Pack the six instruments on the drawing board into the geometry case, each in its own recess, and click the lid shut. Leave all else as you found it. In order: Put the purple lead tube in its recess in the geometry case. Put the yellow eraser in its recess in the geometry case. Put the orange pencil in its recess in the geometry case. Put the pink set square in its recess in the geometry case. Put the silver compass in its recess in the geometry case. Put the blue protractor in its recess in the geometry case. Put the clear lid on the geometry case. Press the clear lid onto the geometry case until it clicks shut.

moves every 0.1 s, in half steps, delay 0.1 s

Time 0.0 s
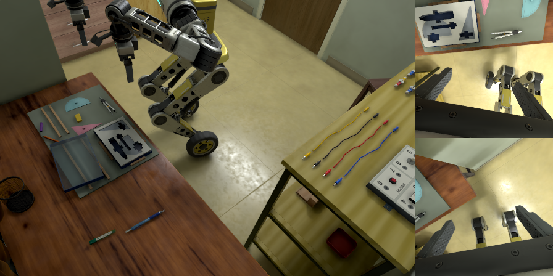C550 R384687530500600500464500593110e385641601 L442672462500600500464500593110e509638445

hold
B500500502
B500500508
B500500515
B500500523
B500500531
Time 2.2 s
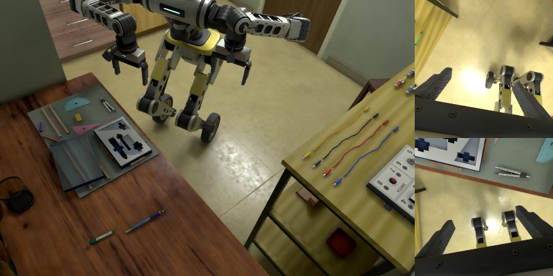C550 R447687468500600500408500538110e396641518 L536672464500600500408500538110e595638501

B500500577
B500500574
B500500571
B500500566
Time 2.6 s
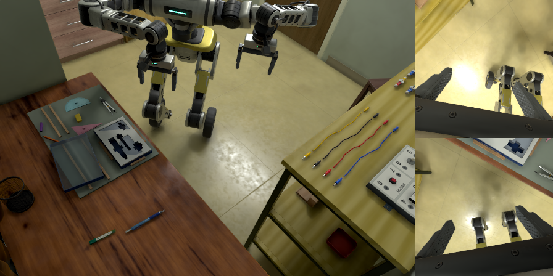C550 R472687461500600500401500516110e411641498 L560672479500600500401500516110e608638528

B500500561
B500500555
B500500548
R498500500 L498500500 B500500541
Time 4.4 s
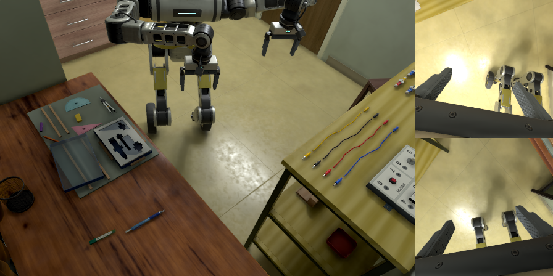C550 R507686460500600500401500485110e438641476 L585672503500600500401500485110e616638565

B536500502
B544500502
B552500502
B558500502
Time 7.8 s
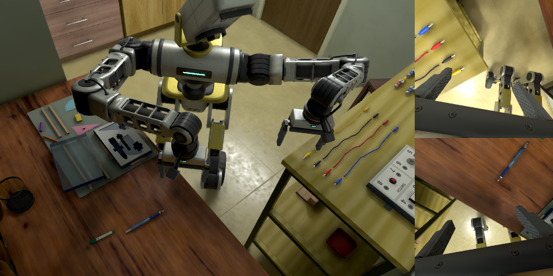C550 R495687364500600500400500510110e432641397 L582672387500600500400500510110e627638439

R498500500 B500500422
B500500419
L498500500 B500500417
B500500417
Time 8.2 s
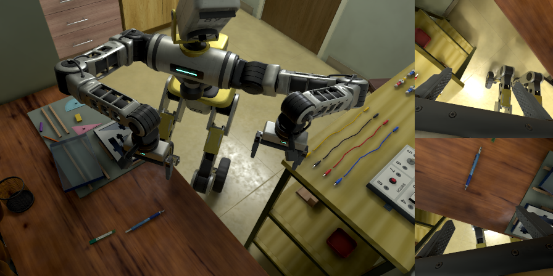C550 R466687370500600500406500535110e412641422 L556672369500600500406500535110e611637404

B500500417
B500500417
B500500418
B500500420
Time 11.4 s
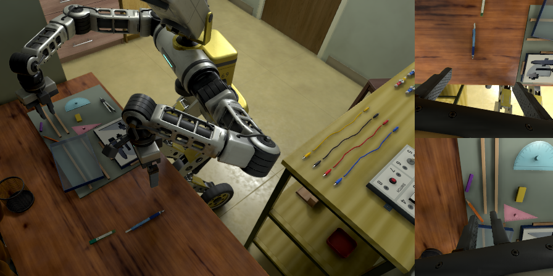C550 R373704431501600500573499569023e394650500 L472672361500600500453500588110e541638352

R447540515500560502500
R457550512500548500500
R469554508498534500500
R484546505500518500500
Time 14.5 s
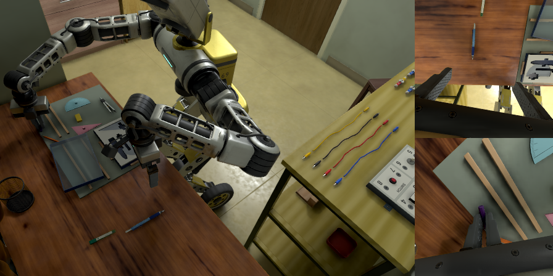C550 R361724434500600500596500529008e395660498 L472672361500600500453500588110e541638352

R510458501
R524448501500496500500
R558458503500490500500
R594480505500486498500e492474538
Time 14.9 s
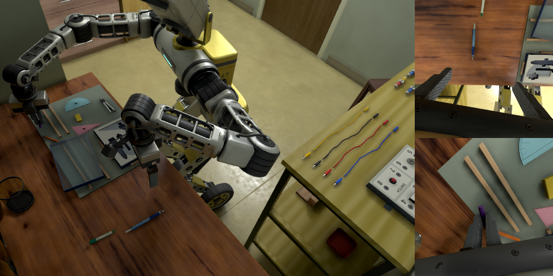C550 R365715435500600500595500531008e394655502 L472672361500600500453500588110e541638352

R616494508500482498500e494480540
R622500509500482498500e496490530
R626502509502480498500e497500514
R626500509502480500500e500494502
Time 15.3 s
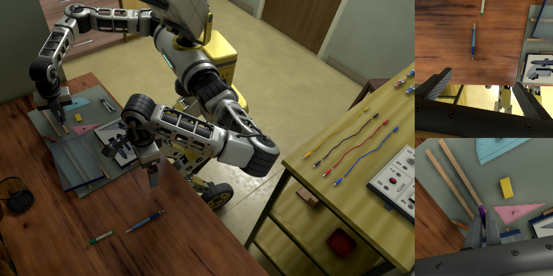C550 R386714436500600499591500541008e393652508 L472672361500600500453500588110e541638352

R626500509500480500500
R624504509500482498500
R620500507500482498500
R614502506500482498500
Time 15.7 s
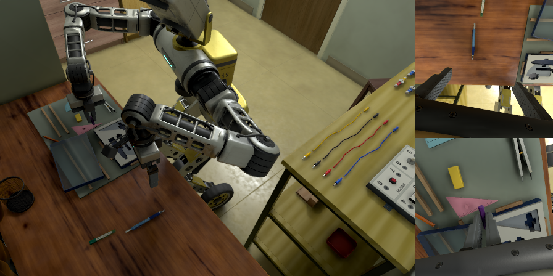C550 R416714438500600500583500555008e393651505 L472672361500600500453500588110e541638352

R596508505500484498500
R574516504500488498500
R544520502
R520520501500498500500
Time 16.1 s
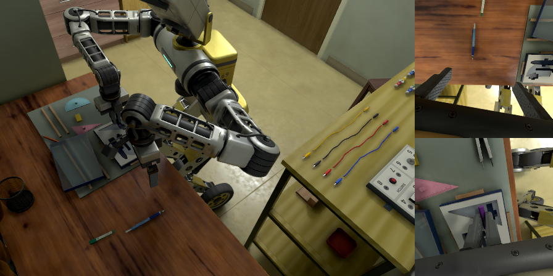C550 R433715439500600500577500563008e394652499 L472672361500600500453500588110e541638352

R506512500
hold
hold
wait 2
R498504500
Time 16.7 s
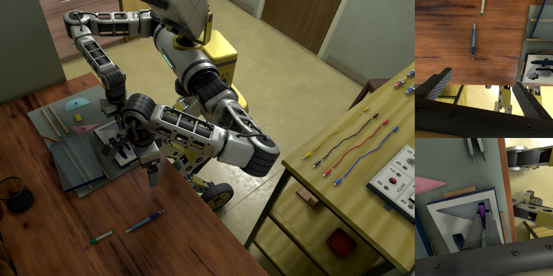C550 R436718439500600500577500564008e395653498 L472672361500600500453500588110e541638352

R498508500
R500512500
R500512500
R500510500500498500500
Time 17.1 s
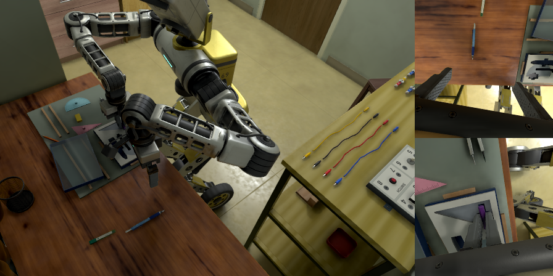C550 R436720439500600500577500564008e395655498 L472672361500600500453500588110e541638352

R500508500
hold
hold
hold
R500500500500500500510
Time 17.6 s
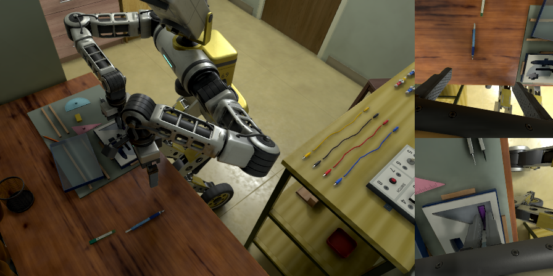C550 R436721439500600500576500565008e395655498 L472672361500600500453500588110e541638352

R500500500500500500505
R500500500
hold
R498494500
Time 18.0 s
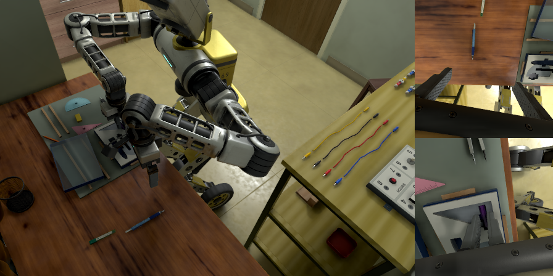C550 R436721439500600500576500565013e395655498 L472672361500600500453500588110e541638352

R498484500
R482474503500502500500
R457468510500506500500
R427474516500508500520
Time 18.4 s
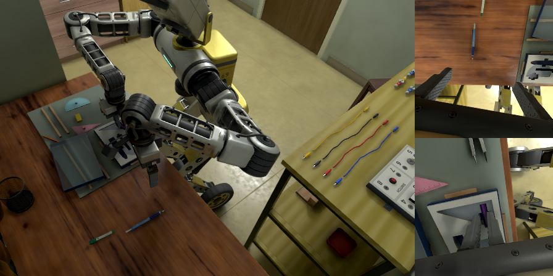C550 R433717440500600500577500564013e394653501 L472672361500600500453500588110e541638352

R397488520500510500500
R380496525500512500500
R376500527500514500500
R386504526500512500500e497500550
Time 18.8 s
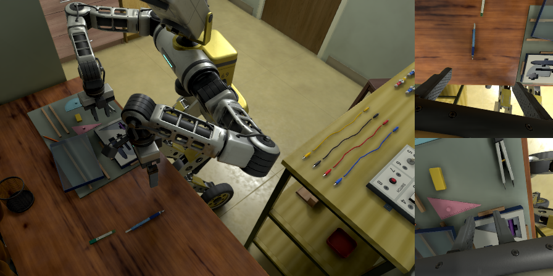C550 R411715445501600500582500557033e392653515 L472672361500600500453500588110e541638352

R405508521500510502500e500498532
R433514514500506502500
R464518508500504500500
R484514503
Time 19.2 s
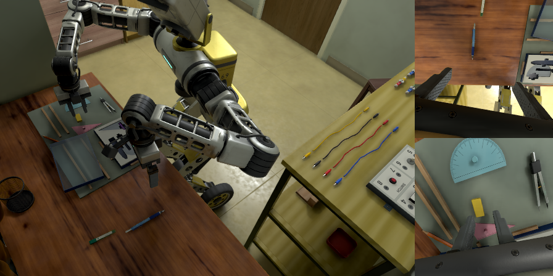C550 R394716448500600500585500552033e392653520 L472672361500600500453500588110e541639353

hold
R500502500
hold
hold
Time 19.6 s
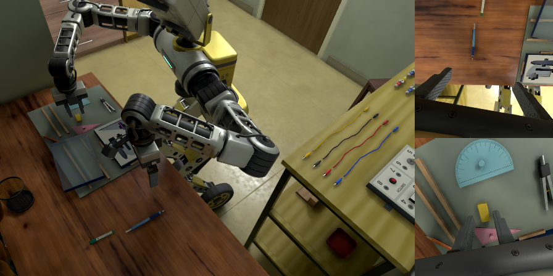C550 R392718449501600500586500552033e392654520 L472672361500600500453500588110e541638353

hold
R500504500
R500510500500502502500
R500518498
R502522498500502500500
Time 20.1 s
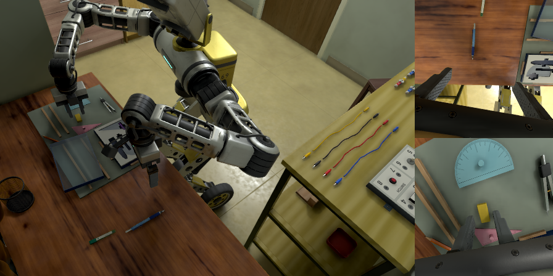C550 R392720449500600500586500551033e392655520 L472672361500600500453500588110e541638353

R500520500
R500514500
hold
R500502500
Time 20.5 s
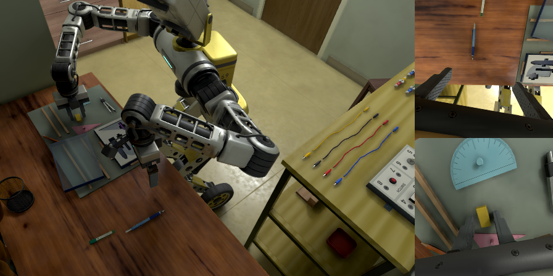C550 R392723449500600500586500550033e392657520 L472672361500600500453500588110e541638353

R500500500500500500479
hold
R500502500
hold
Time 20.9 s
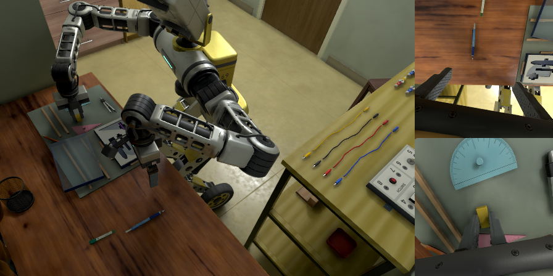C550 R392723449500600500586500550018e392657520 L472672361500600500453500588110e541638353

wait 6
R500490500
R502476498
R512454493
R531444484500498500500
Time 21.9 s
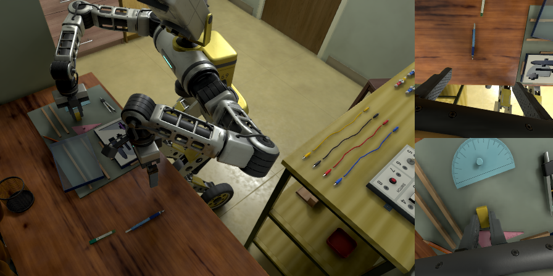C550 R393718448500600500587500550018e392654520 L472672361500600500453500588110e541638353

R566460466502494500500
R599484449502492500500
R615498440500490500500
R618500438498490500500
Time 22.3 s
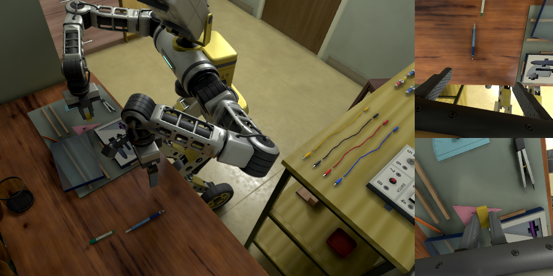C550 R412713438499600500584500555018e393651507 L472672361500600500453500588110e541638353

R620500439500490498500e523494405
R620500439500492498500e534490400
R617500440500492500500
R613502442500490500500
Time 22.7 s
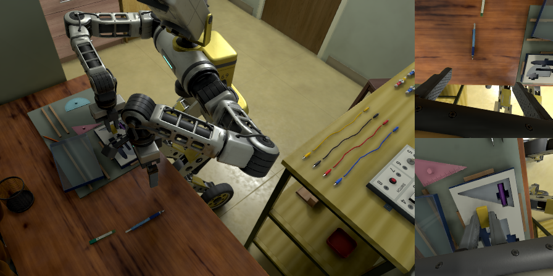C550 R434713427500600501580500560018e397650491 L472672361500600500453500588110e541638353

R597506449498492500500
R576514462498494498500
R545520476
R521522489500498500500
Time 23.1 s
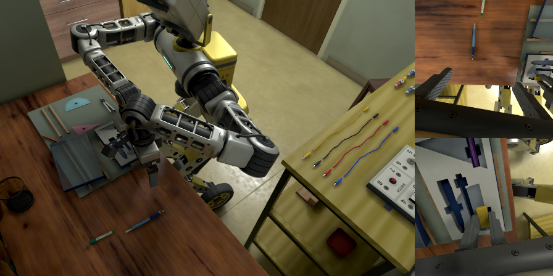C550 R453715417500600500577500564018e407651474 L472672361500600500453500588110e540638353

R506514496
hold
hold
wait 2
R500504500
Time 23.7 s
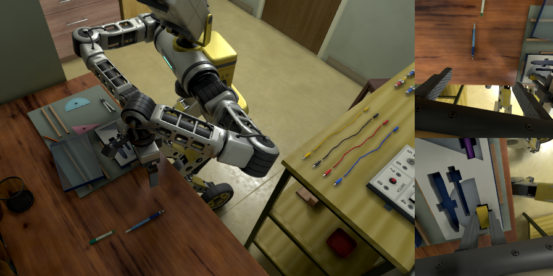C550 R455717416500600500577500564018e409653471 L472672361500600500453500588110e541638353

R500508500
R500510500
R500510500
R500508500
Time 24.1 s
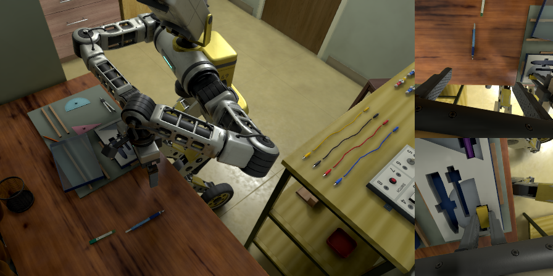C550 R455719416500600500576500564018e409654471 L472672361500600500453500588110e541638353

R500506500
hold
hold
hold
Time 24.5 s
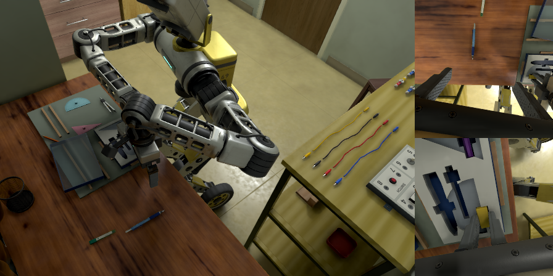C550 R455720416500600500577500564018e409654471 L472672361500600500453500588110e541638353

R500500500498500500510
R500500500498500500505
hold
hold
R498494500500502500500
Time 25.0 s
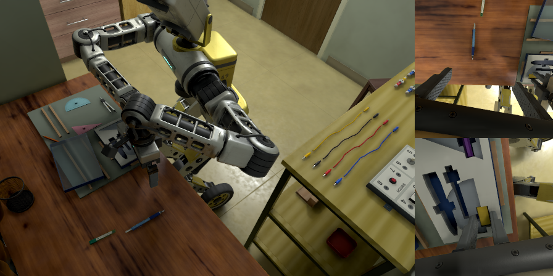C550 R455720416500600499577500564023e409654471 L472672361500600500453500588110e541638353

R496484500500504500500
R486478501500512500500
R472476502500526500500
R456480504500542498500
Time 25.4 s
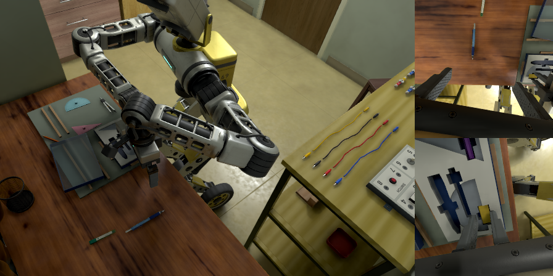C550 R453717416500600499579501561023e408653472 L472672361500600500453500588110e541638353

R440488503500556498500
R430496504502564500500
R428500506502566500500
R428500506500568500500
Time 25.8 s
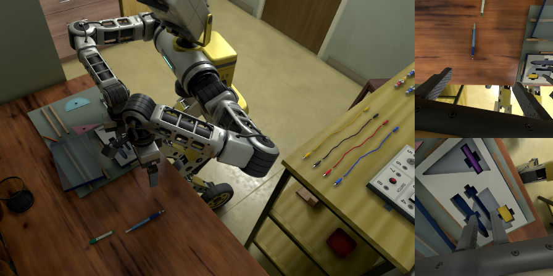C550 R441715417500600500596500527023e404651478 L472672361500600500453500588110e541638353

R426500504500568500500
R426500504500568502500
R426500506500568502500
R424500506500568500500
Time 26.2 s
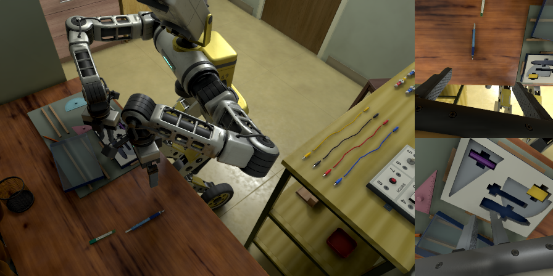C550 R423715418500600500595500470023e399651487 L472672361500600500453500588110e541638353

R426500504500568500500
R428500504500568500500
R426500506500568500500
R426500506500568500500
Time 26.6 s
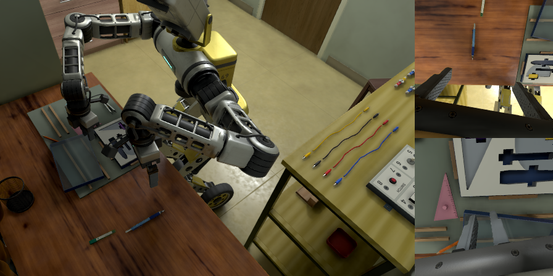C550 R407714419500600500569500427023e397651491 L472672361500600500453500588110e541638353

R426500506500568500500
R426500504500568500500
R426502504500568502500
R428502504500566502500
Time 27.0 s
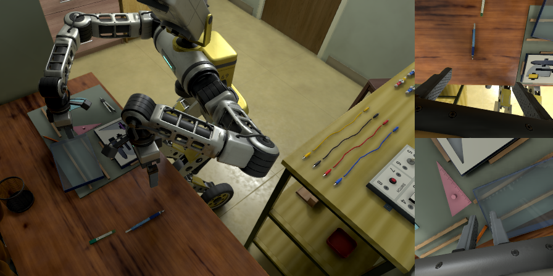C550 R393715420501600500530500405023e397652492 L472672361500600500453500588110e541638353

R430502504500564500500
R436504504500558500500
R448512503500548500500
R462518502500534500500
